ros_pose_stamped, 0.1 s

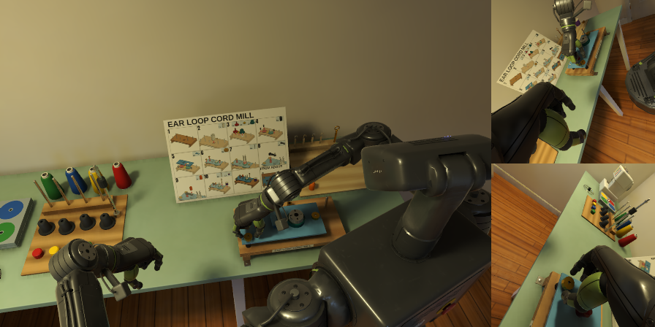R 386 134 868, 0 -1 -100, 47 88 -1, 19, tips 15 23 124, 15 70 125, 6 43 74, -10 40 66, -21 39 59. L 332 432 996, -1 -1 -100, -40 92 0, 25, tips 15 -19 125, 15 -74 125, 7 -44 74, -10 -41 66, -21 -39 60. Base. Camera -144 405 1770, 63 -32 -71, -48 -88 -3
right_pose: {position: {x: 0.3860, y: 0.1340, z: 0.8684}, orientation: {x: 0.241, y: 0.970, z: -0.003, w: 0.002}}
right_gripper: {position: 0.0185}
right_thumb: {thumb_x: 0.0148, thumb_y: 0.0233, thumb_z: 0.1244}
right_index: {index_x: 0.0155, index_y: 0.0701, index_z: 0.1254}
right_middle: {middle_x: 0.0061, middle_y: 0.0435, middle_z: 0.0741}
right_ring: {ring_x: -0.0101, ring_y: 0.0400, ring_z: 0.0658}
right_little: {little_x: -0.0214, little_y: 0.0395, little_z: 0.0593}
left_pose: {position: {x: 0.3317, y: 0.4316, z: 0.9959}, orientation: {x: 0.206, y: -0.979, z: 0.002, w: 0.005}}
left_gripper: {position: 0.0251}
left_thumb: {thumb_x: 0.0151, thumb_y: -0.0189, thumb_z: 0.1245}
left_index: {index_x: 0.0152, index_y: -0.0741, index_z: 0.1252}
left_middle: {middle_x: 0.0066, middle_y: -0.0440, middle_z: 0.0742}
left_ring: {ring_x: -0.0100, ring_y: -0.0405, ring_z: 0.0659}
left_little: {little_x: -0.0211, little_y: -0.0392, little_z: 0.0598}
base: {forward: 0.0000, left: 0.0000, turn_left: 0.000}

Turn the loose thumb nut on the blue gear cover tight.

right_pose: {position: {x: 0.3878, y: 0.1347, z: 0.8693}, orientation: {x: 0.073, y: 0.997, z: 0.001, w: -0.002}}
right_thumb: {thumb_x: 0.0146, thumb_y: 0.0232, thumb_z: 0.1244}
right_index: {index_x: 0.0154, index_y: 0.0698, index_z: 0.1253}
right_middle: {middle_x: 0.0060, middle_y: 0.0436, middle_z: 0.0743}
right_ring: {ring_x: -0.0102, ring_y: 0.0399, ring_z: 0.0657}
right_little: {little_x: -0.0210, little_y: 0.0395, little_z: 0.0594}
left_pose: {position: {x: 0.3316, y: 0.4320, z: 0.9960}, orientation: {x: 0.206, y: -0.979, z: 0.002, w: 0.005}}
left_gripper: {position: 0.0247}
left_thumb: {thumb_x: 0.0154, thumb_y: -0.0193, thumb_z: 0.1242}
left_index: {index_x: 0.0152, index_y: -0.0741, index_z: 0.1251}
left_middle: {middle_x: 0.0066, middle_y: -0.0440, middle_z: 0.0743}
left_ring: {ring_x: -0.0101, ring_y: -0.0404, ring_z: 0.0651}
left_little: {little_x: -0.0216, little_y: -0.0391, little_z: 0.0594}
base: {forward: 0.0000, left: -0.0001, turn_left: 0.000}
